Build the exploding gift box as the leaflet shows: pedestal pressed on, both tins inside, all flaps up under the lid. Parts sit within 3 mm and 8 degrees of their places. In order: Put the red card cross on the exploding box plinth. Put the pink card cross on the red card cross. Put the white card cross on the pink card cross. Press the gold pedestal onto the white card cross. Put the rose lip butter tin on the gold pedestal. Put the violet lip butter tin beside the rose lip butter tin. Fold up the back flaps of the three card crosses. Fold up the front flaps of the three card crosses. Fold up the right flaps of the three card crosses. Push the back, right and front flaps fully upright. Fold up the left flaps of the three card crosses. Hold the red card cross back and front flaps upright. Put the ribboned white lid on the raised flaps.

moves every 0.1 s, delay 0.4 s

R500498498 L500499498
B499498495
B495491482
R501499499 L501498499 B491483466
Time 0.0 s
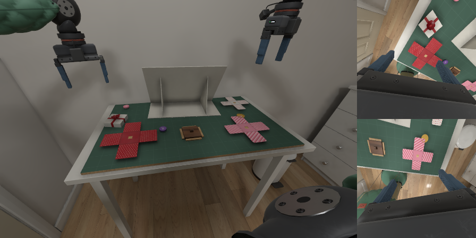C534 R584524380500600500587500550110e666490286 L418543373500600500587500550110e344504271 E470533

B487476453
B483470441
B482468435
B481468433
B482469436
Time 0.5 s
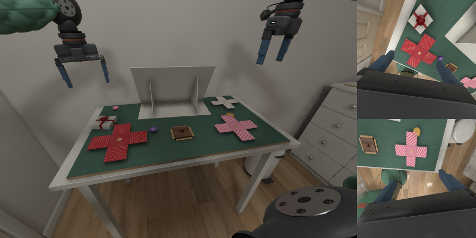C534 R585524380500600500587500549110e665490289 L419543372500600500587500550110e344504268 E470533

B485473446
B488479457
B493488474
hold
hold
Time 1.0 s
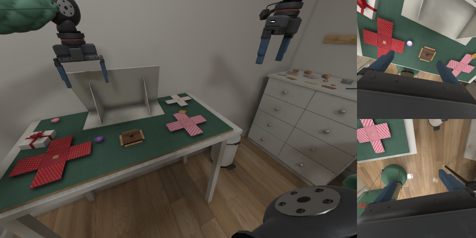C534 R584524380500600500587500550110e662490289 L418543372500600500587501550110e341504267 E470533

hold
hold
hold
hold
hold
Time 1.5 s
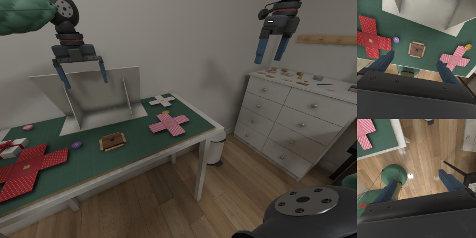C534 R583524380500600500587500550110e666489287 L417543372500600500587500550110e344505271 E470533

hold
L499499498 B500500500 E506501
E526506
E557512
E584518
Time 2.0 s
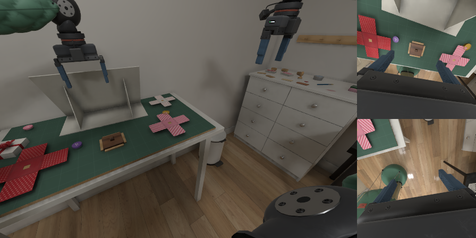C534 R584524380500600500587500550110e666490286 L418543372500600500587500550110e344504271 E470533

E597520
E587518
E559512
hold
hold
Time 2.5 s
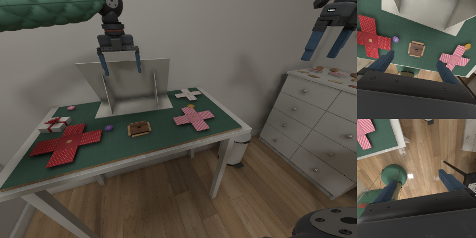C537 R618523356500600500596500527110e675489245 L456542388500600500596500527110e359503308 E484536

hold
hold
hold
hold
hold
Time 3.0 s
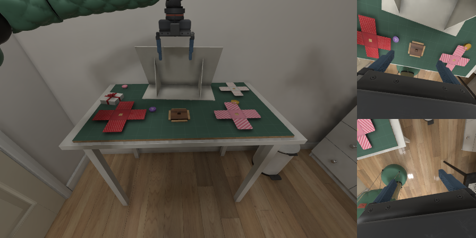C540 R647522322500600500600500502110e674488200 L498541395500600500600500502110e385502342 E499539

R500499499
R500500500501499499500
R501502503502497499500
R502504505504496498500e504504506
R504505507505495497500e503503505
R505506509506493496500e504505505
R506508512507492496500e506508507
R507509515508490495500e507509507
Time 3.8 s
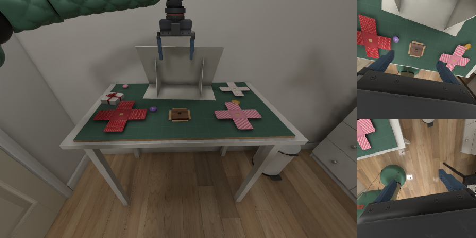C540 R648523324501600502600499504110e674489200 L499541395500600500600500501110e385502342 E499539

R507510517509488493500e507510506
R507510519510487492500e508511506
R507509521511485491500e509513506
R506509523512483489500e509514507 L499498499
R505509525513481487500e509516507
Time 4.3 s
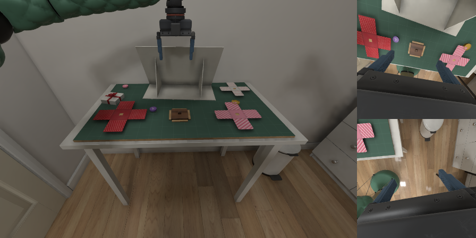C540 R652528331507599515598490519110e676492200 L499541395500600500600500501110e385502342 E499539

R503507527513479486500e510517508
R501505528513478485500e510517508
R497503530515476482500e511520508
R493500530515474480500e511521509
R488497530516473479500
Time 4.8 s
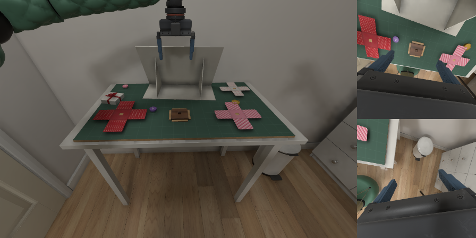C540 R656534343518590539583465543110e680499201 L499540395500600500600500501110e385502342 E499539

R484492532517473478500
R481486533520474477500
R478478533523474478500e512529516
R474472531524475480500e514534517
R471467529526476481500e513534521
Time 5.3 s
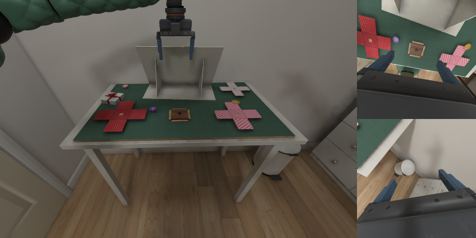C540 R652535362519565573533426558110e685511204 L499540395500600500600500501110e385502342 E499539

R466463525527476481500e512534524
R460463518527477480500e511533526
R454464512529476478500e510534529
R449467504529476476500e509533529
R446471497529476475500
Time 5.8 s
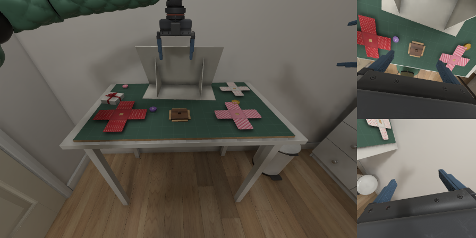C540 R640523378500527596485405527110e690522209 L499540395500600500600500501110e385502342 E499539

R443477490529476475500
R440484484529476475500
R439491479529476474500
R440499475529477473500
R441507471530477473500
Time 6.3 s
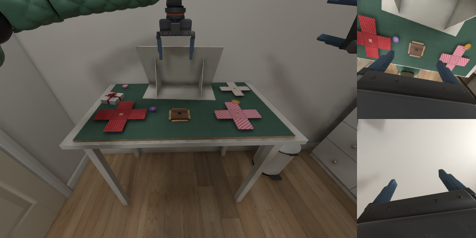C540 R614506381459486590447423465110e695537221 L499540395500600500600500501110e385502342 E499539

R443515468530476473500
R449523468528477473500e497521539
R455530468527477472500e496516539 Le504501503
R460535469527477472500e496513540
R463542469528475470500e493513544
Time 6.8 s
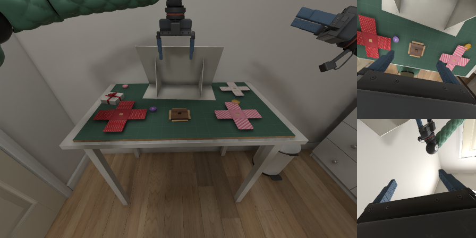C540 R583506369418478552450486415110e696549237 L499540395500600500600500501110e385502342 E499539

R471544476526477471500e492510542
R480545481524478472500e492509539
R486544485522479473500e491506538
R492542489520480474500e490505537
R498540494519481475500e489503535
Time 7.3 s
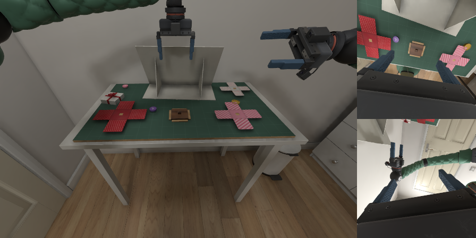C540 R561525354401510510496546411110e694557255 L499540395500600500600500501110e385502342 E499539

R503538498517482475500e489500533
R506533501516483475500e489499532
R508528503514485476500e488499531
R511523506513486477500e488498529
R513519508512487478500e488497527
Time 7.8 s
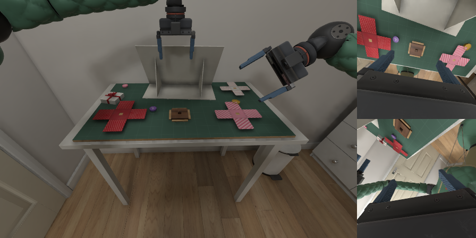C540 R557549348418556488552564443110e690559273 L499540395500600500600500501110e385502342 E499539

R513516509510488479500e489495525
R513511510509490481500e489495523
R512507510508491482500
R512505509507492483500
R511501508506493485500
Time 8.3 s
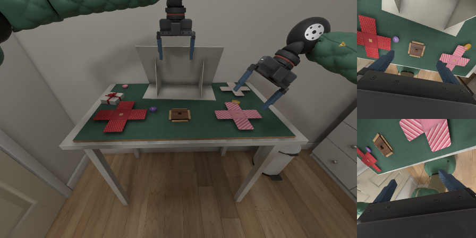C540 R563563352453587488587544477110e685557287 L499540395500600500600500501110e385501341 E499539

R509500507505494487500
R508499507504495488500
R507498506504496490500
R505497504503497492500
R504497503502498494500
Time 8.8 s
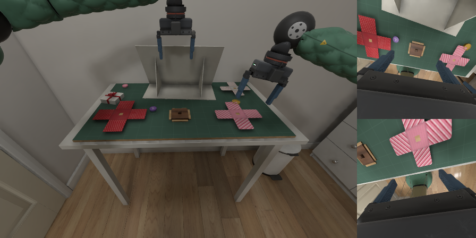C540 R571567358485599495599515496110e679553297 L499540394500600500600500501110e385501341 E499539

R503497502502499496500
R501498500501499497500
R500498499
hold
hold
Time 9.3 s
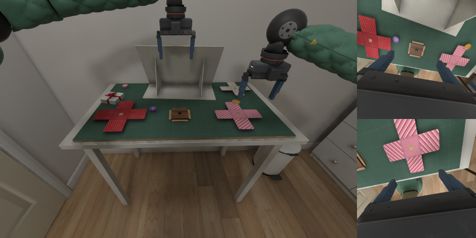C540 R574566360498600499600502502110e677552301 L499540394500600500600500501110e385501341 E499539

hold
hold
R498498498
R498497498
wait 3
R498493506e496491505 L494507498500503500460
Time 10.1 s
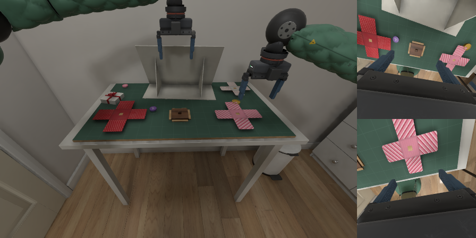C540 R574566360500600500600500503110e677552301 L499540394500600500600500501110e385501341 E499539

R496486515e493484510 L487517496500506500460
R494476526e488476516 L479528495500509500460
R493470534e484471520 L473536494500512500460
R493467539e482469521 L470543493500514499473
R493466540e480465520 L470543493500515499500
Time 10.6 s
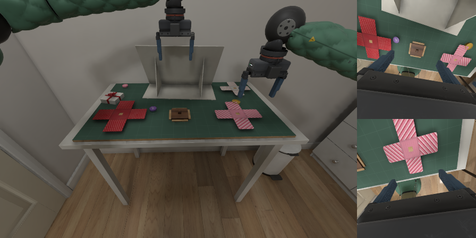C540 R574564362500600500600500502110e676550302 L497542394499600500600501498110e384502341 E499539

R493466540e479465519 L470543492500515500500
R494467541e477463518 L470542492500514500500
R494469542e474470521 L471541493500514500500
R494470543e472473522 L473539493500513500500
R494472545e469473523 L478531494500510500500
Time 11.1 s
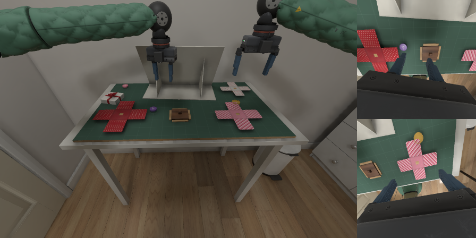C540 R571547384500600499600500503110e667530312 L482567391500600500596500472054e367518337 E499539

R494473546e467478525 L485521496500507500500
R494476546e465478524 L493509498
R495478546e463476522 L498501498
R495476546e459479525
R495476546
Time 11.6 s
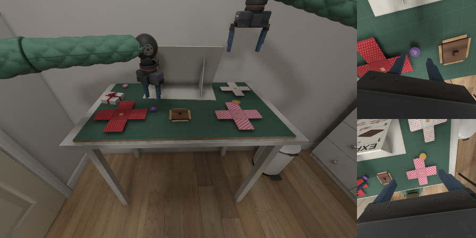C540 R568534406500600499600500503110e656516320 L471584388500600500589500454054e358528333 E499539

R494477546
R494478547
R494478546501500500500 L500499499
R495480542
R496484532
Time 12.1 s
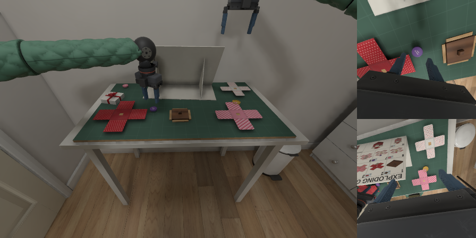C540 R566522431500600499600500503110e638504331 L469586388500600500588500452054e356529332 E499539

R498489520
R500495509
hold
hold
R501499499
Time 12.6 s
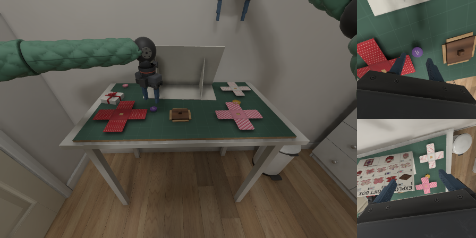C540 R564511453500600499600500502110e612499343 L470586387500600500588500452054e356529332 E499539

hold
hold
L500498499
R501499498 L501497498
hold
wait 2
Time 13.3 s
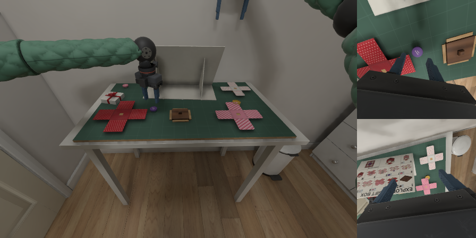C540 R564511454500600500600500502110e611499344 L470586388500600500588500452054e356529332 E499539

L500508499
L501517499
L502523499
L502522499501501500500
L501521499
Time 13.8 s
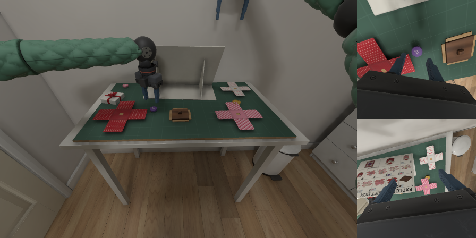C540 R564511454500600500600500502110e611499344 L470586387500600500588500452054e356529332 E499539

L500516499
L500508499
hold
hold
L500499499500500500478
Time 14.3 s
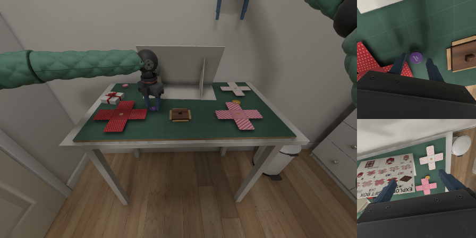C540 R564511454500600500600500502110e611499344 L470597387500600500587500451054e356535333 E499539

hold
hold
hold
L501498499
hold
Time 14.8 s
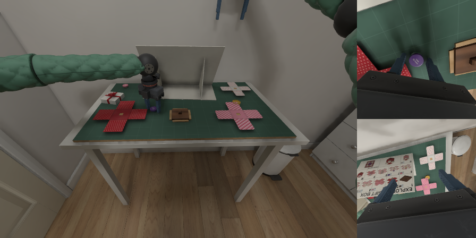C540 R564511454500600500600500502110e611499344 L470600387500600500587500451048e356536333 E499539

L500498499500500500495
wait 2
L501489499e503496502
L500480500e503491501
L499479507
L497487513
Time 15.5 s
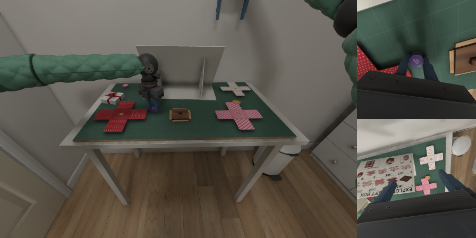C540 R564511454500600500600500502110e611499344 L470599387500600500587500451035e356536333 E499539

L497500513
L498511509
L499515504
L499513501
L500507499
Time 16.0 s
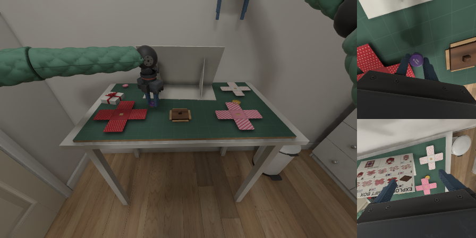C540 R564511454500600500600500502110e611499344 L470593390500600500587500451035e357532333 E499539

L500502498501500500512
hold
hold
hold
hold
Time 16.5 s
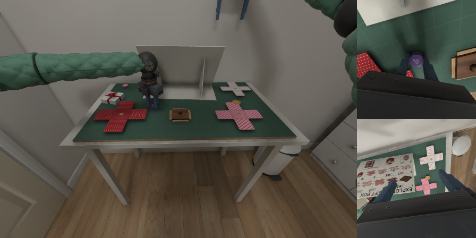C540 R564511454500600500600500502110e611499344 L469599393500600500587500451035e357536334 E499539

hold
L501487499
L499477499500499500540e503492501
L493471499500497500540e499489497
L485473498500493500540e494492493
L473481497500488500540e485499487
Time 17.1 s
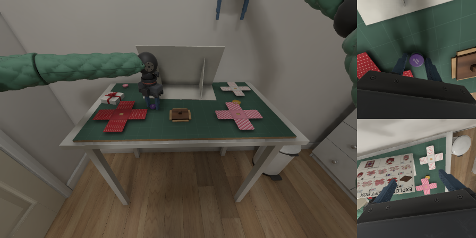C540 R564511454500600500600500502110e611499344 L469599393500600501587500451047e357536334 E499539

L463489496499484500540e478501481
L457494496499482500540e475504478
L456495496500481500530e475504476
L456495496500482500500
L459494496500483500500
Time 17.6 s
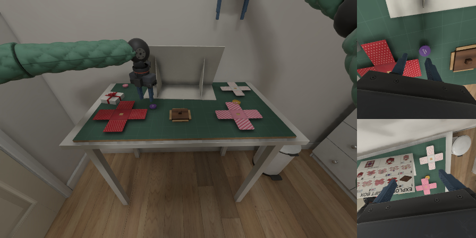C540 R564511454500600500600500502110e611499344 L460587392500600501593500464055e352531329 E499539

L468495497500486500500
L478497497500490500500
L490498498500495501500
L498498499
R502499499
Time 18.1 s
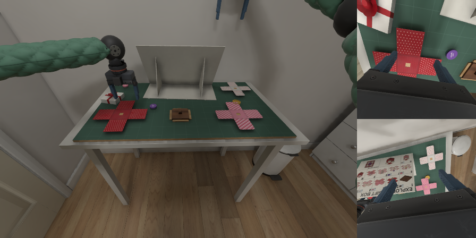C540 R564511454500600500600500502110e611499344 L437585391501600500600499496096e338532314 E499539

hold
hold
hold
L501498499
hold
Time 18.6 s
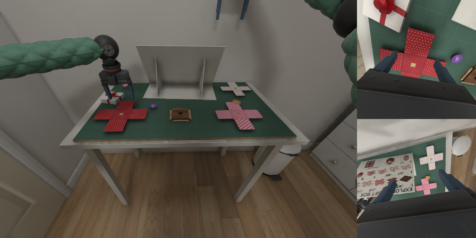C540 R564511455500600500600500502110e611499344 L433585390500600500600500503096e335533311 E499539

L502498499
hold
L501498499
hold
L501503499
L501511499
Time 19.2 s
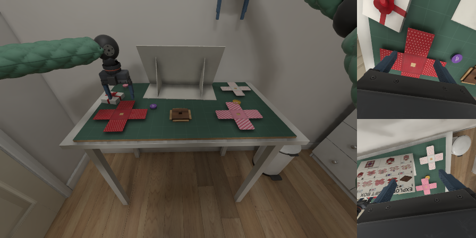C540 R564511455500600500600500502110e611499344 L433585390500600500600500503096e335532311 E499539

L501519499e503507506
L501522499e503508506
L501521499e503509506
L501519499
L501512500
hold
